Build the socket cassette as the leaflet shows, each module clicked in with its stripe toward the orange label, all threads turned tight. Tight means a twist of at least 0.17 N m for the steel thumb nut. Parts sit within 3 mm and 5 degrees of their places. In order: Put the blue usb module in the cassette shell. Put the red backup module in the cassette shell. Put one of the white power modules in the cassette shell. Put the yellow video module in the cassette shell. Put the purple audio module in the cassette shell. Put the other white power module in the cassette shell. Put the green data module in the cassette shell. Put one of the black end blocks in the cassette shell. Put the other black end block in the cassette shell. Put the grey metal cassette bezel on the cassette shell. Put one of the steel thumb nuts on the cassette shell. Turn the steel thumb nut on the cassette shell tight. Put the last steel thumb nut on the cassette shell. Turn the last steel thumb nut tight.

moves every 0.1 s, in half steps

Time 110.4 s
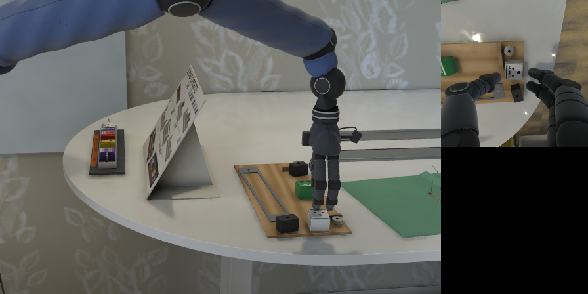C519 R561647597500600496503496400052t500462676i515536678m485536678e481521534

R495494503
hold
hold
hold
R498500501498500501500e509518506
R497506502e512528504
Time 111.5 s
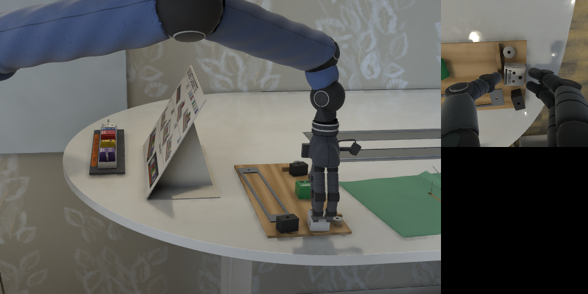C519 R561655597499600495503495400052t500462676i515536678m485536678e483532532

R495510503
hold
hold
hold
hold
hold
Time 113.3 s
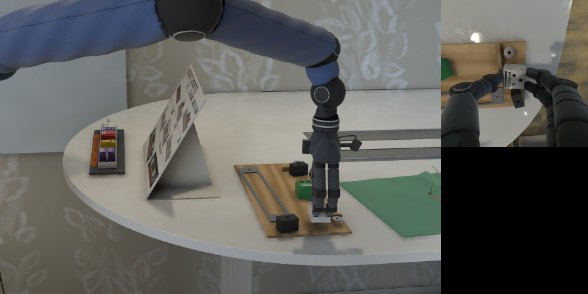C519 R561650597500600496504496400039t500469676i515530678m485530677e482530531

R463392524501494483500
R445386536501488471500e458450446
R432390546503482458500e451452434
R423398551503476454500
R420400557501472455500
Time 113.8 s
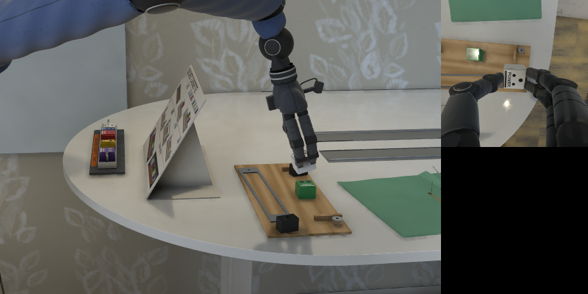C519 R548622607531595500516494401039t500469676i515530678m485530678e470516515

R420408560499470468500
R419408563498470480500e475460494
R419412563493472492500e480448514
R415414565490472499500e484446524
R413418569490470503500e487448529
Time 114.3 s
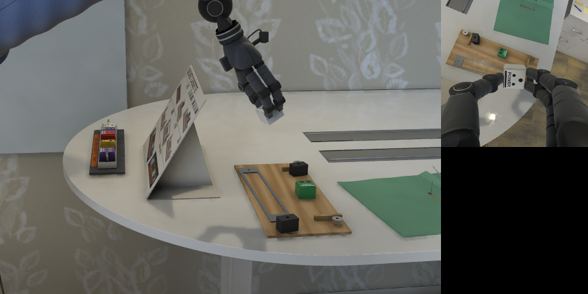C519 R527598624547588507540486410039t500469676i515530678m485530678e464503515

R409424569493470504500e486450532
R405430571493470504500e487448536
R403438575492470502500e489452539
R400450579493470504500e492456545
R396464584493470504500e491454550
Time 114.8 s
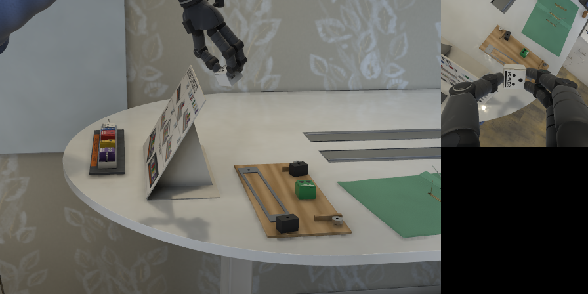C519 R502581643543589513563480425039t500469676i515530678m485530678e460488527

R395480585495470503500e476438554
R392496584495468503500e479444557
R391510582496468505500e495466561
R397526581498470504500e511486565
R400542579498468504500e519496575
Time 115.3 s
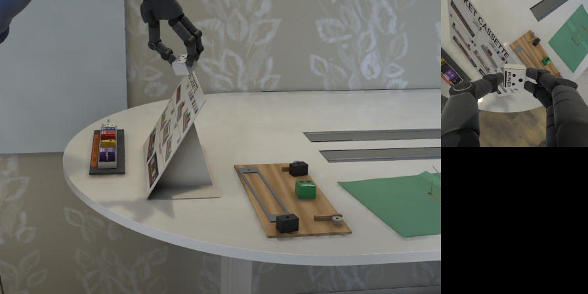C519 R475582665538590520581478446039t500469676i515530678m485530678e456474546

R402554578497468502500e524502582
R404560577497468502500e525508588
R404566574495468503500e527514596
R408568572495470503500e528518600
R410576571495468503500e527526607
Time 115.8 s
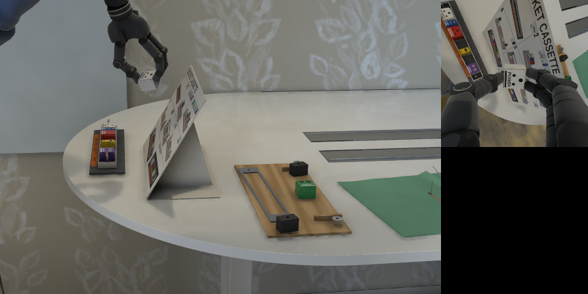C519 R451598685531592526593476472039t500469676i515530678m485530678e461474573

R413580569491468508500e526532613
R416582570484470512500
R419586567474470516500
R425588566467472520500
R435588558467476520500e503558633
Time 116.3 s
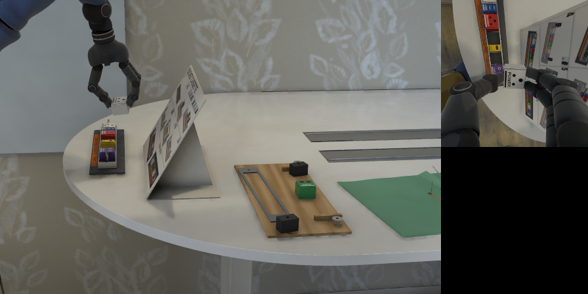C519 R430621703515598514599485503039t500469676i515530678m485530678e465483610

R445586547473482517500e502564620
R459576532483490510500e516576588
R473566517491496505500
R487550506497498502500
R494532501
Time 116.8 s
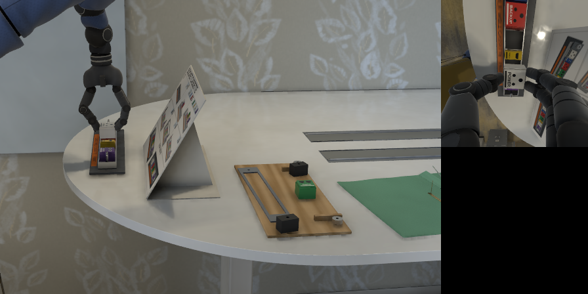C519 R421641710505600499599495513039t500469676i515530678m485530678e467498633

R496518500
R497506502
hold
R497498502
hold
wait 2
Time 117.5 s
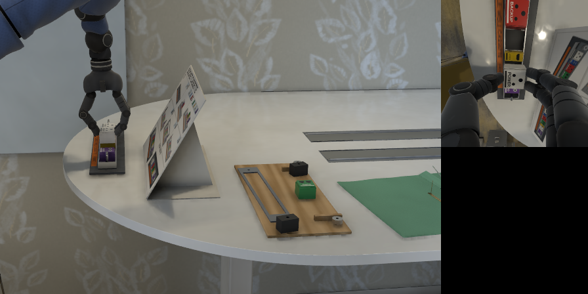C519 R421644710505600500599495514039t500469676i515530678m485530678e467500634

hold
R497500502
hold
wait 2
R496502500501500502500
R496506500
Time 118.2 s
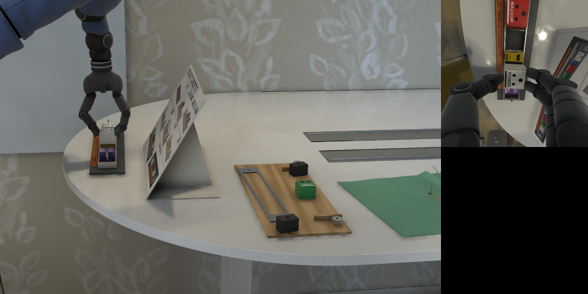C519 R421645710504600500599496514039t500469676i515530678m485530678e468502634

R496518500
R497528502
R497534502
R498532501
R497524499
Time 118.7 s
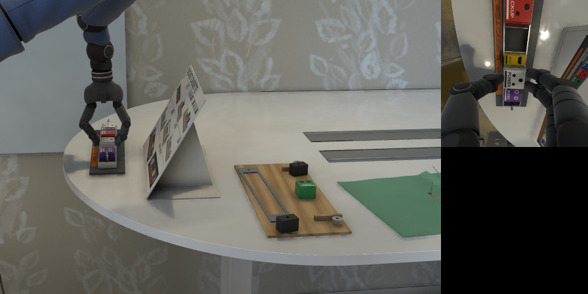C519 R420653710504600500599496514039t500469676i515530678m485530678e470507636

R497516499
R497514502
R497514502
R497516502
R497516502
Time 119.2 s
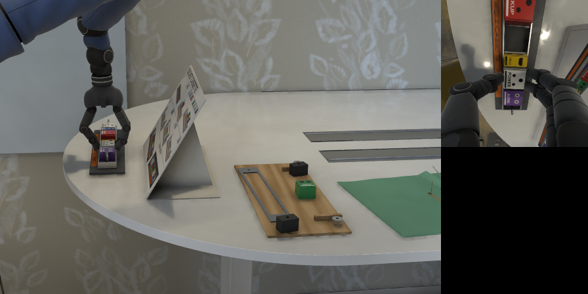C519 R420655710504600500599496514039t500469676i515530678m485530677e470509638

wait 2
R497504502t500520494i500485496m500484496
R497502502t500507498i500495499m500495499
R497496502t500499500i500501500m500501500
R498488501t500498500i500502500m500502500
R498464501t500497500i500503500m500503500
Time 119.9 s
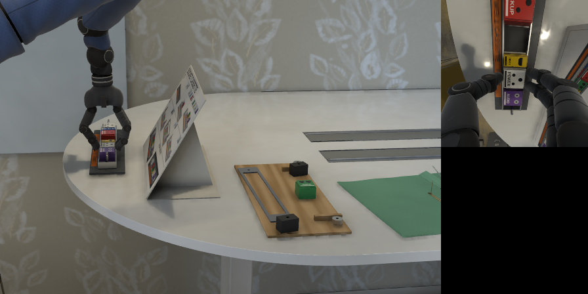C519 R421655710504600500599496514044t500466676i515532678m485532678e470509638

R501434497503500498500t500497500i500503500m500503500e493454465
R516406488511504496500t500498500i500503500m500504500e495434430
R533390478518510491500t500498500i500503500e502428398
R551384469528518485500e505430373
R564384463535524481500e505436357
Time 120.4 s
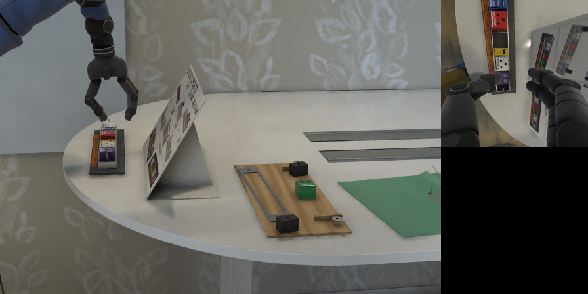C519 R430628705514598516599485502051t500463676i515536678m485536678e469492617

R572388461535530484500e501446355
R578394462529532487500e494456363
R582400462520532490500t500499500e489466373
R588404461513532494500e487472382
R594408458508532498500e487480389
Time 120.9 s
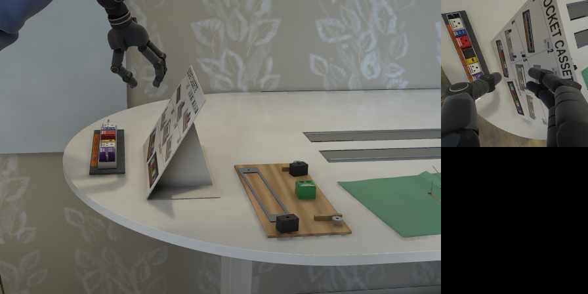C519 R453600694530591530593479470052t500462676i515536678m485536678e466480581

R596416454504532500500e488488400
R606426450504534500500e490498406
R610438450504534500500e493504418
R615454447504532500500e499514428
R620472447504532500500e504522437
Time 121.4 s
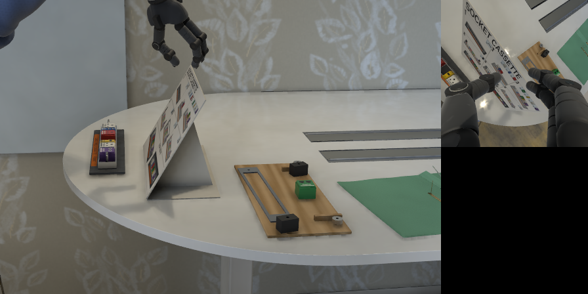C519 R483584679536590525581483443052t500462676i515536678m485536678e463479557

R623494444505534497500e512532446
R620514444505534497500e519540454
R617534446506532499500e526548461
R613548448506532499500e529554466
R608564451508532498500e533560473
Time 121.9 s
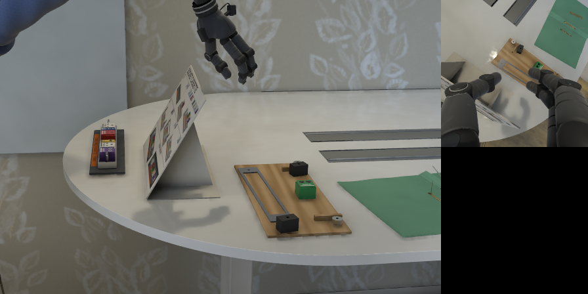C519 R515592664542589518560488421052t500462676i515536678m485536678e468490545

R602574452508532498500e534564475
R599584454508532498500e536568478
R595590457509532499500e535570484
R590594460507530508500e535566495
R586598460503530517500e536566513
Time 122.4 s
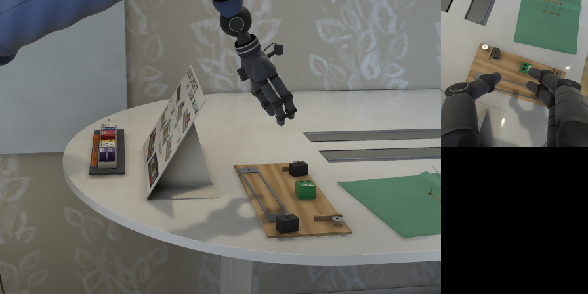C519 R542616651542590512536496407052t500462676i515536678m485536678e476505541

R583602467497532530500e542566542
R576604471491530543500e547566574
R562596479488526547500e546562596
R545584485487522545500
R524564493491514531500
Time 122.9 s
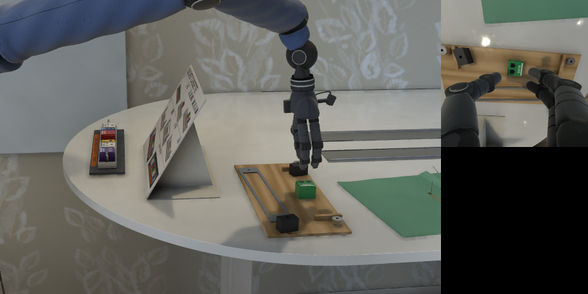C519 R558642643506600498513497401052t500462676i515536678m485536678e487521560

R510544497494508518500
R498522497497504507500
R495508499
hold
hold
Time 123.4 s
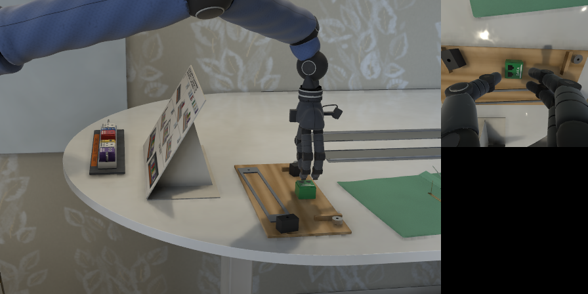C519 R559647642500600496511496401052t500462676i515536678m485536678e490526566

hold
hold
hold
hold
hold
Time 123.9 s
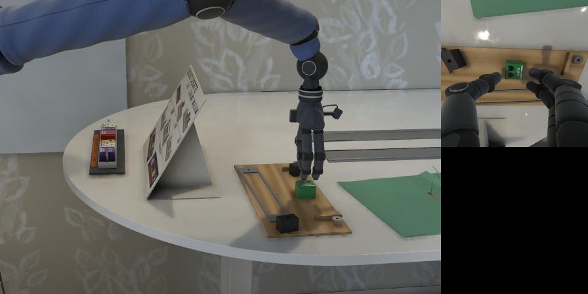C519 R559647643500600496511496401052t500462676i515536678m485536678e490526567

hold
hold
R497496502
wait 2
R498500501
R498506501
R498520501
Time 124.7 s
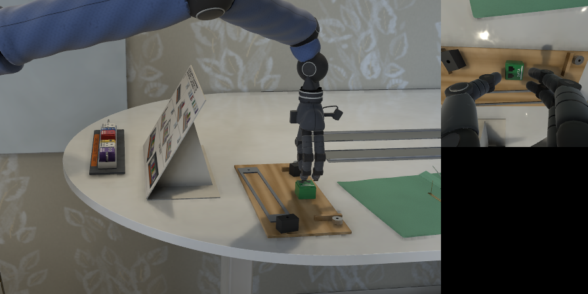C519 R559648643500600496511496401052t500462676i515536678m485536678e490527567

R497530502
R497536502
R497534502
R496524500
R496512500
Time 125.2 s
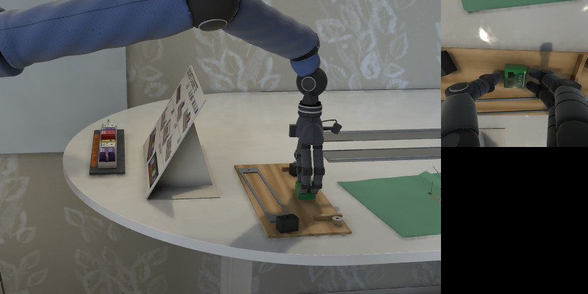C519 R559657643500600496511496401052t500462676i515536678m485536678e492532568

hold
hold
hold
R498496501t500504500i500495500m500495500
R499496498
hold
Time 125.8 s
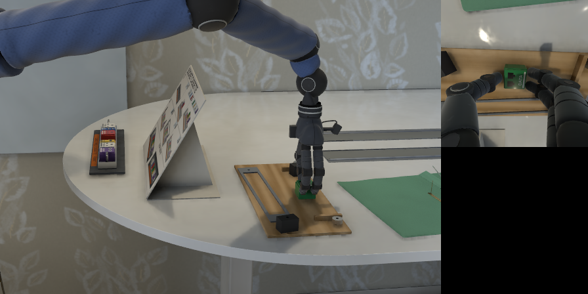C519 R559657643500600496511496401046t500465676i515533678m485533678e492532568

Rt500504500i500496500m500496500
R498496501i500496500m500496500
Rt500499500i500501500m500501500
R497492502t500509498i500493498m500493498
R496484500t500519494i500486496m500486496
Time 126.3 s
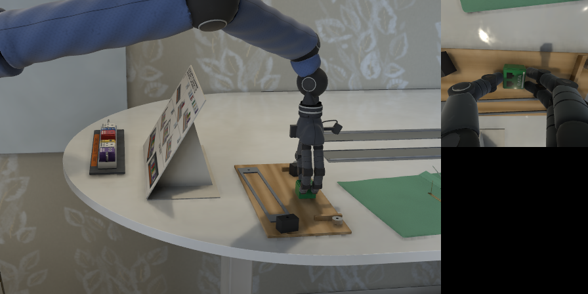C519 R559657643500600496511496401041t500467676i515531678m485530678e492532567

R494462501499500498500t500527491i500479494m500479494
R489438504501500495500t500525491
R469412514505506485500t500526491i500479494m500479494e482452462
R449398524510512473500
R433390531517516462500
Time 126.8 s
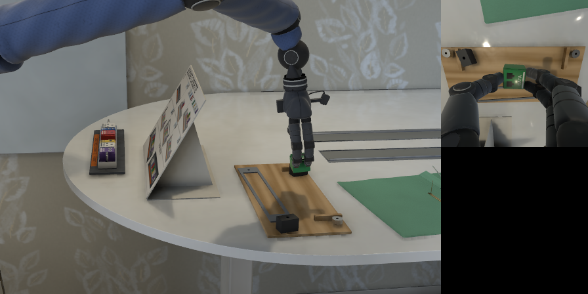C519 R553637646515599500505500400039t500468676i515530678m485529678e487521558

R422392538524522455500
R416396543528526462500
R414404547527526472500e474466457
R416408551525526487500e478460483
R413406553521526499500
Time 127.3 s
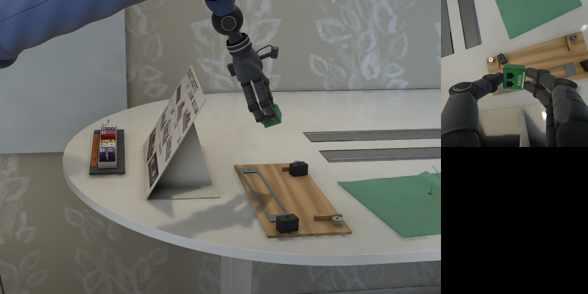C519 R532611659543589515484524404039t500468676i515530678m485529678e479510543

R412408551517524509500
R410408552517524513500
R410414552517524516500e483458522
R405414555517526516500
R401422557515526514500
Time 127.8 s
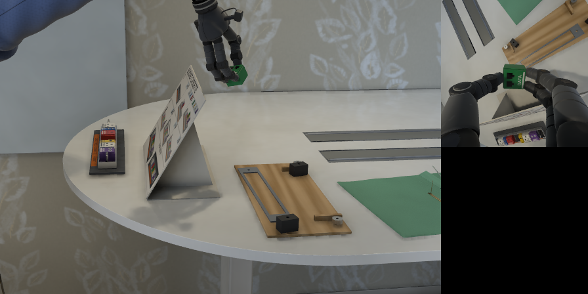C519 R508588673538590520460536416039t500468676i515530678m485529678e474497548

R398430559515524517500e482458536
R394444564516524518500e468438540
R389464567516524518500e473448544
R384492568516524518500e492476549
R388518565516524518500
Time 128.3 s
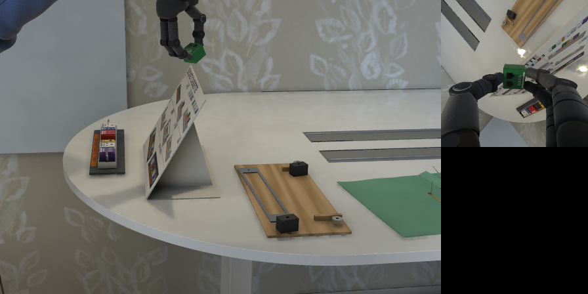C519 R480579690531591526437540434039t500468676i515530678m485529678e468484561

R391540563514524520500
R395556561514524520500
R396568560514524520500e523530573
R398572559514524520500e522534575
R400578558511524522500e525540583
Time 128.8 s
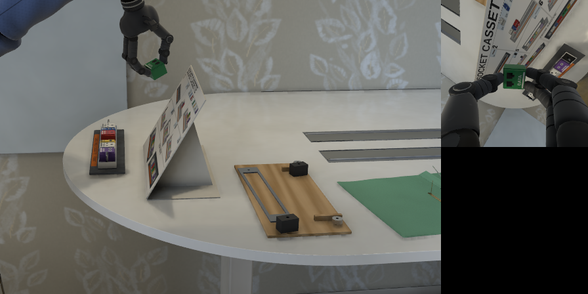C519 R453596706523592532418536456039t500468676i515530678m485529678e472488581

R404580558508524521500
R409582555500526523500
R409586555490526530500
R415588556477526532500e503558629
R418590554469526530500e490558639
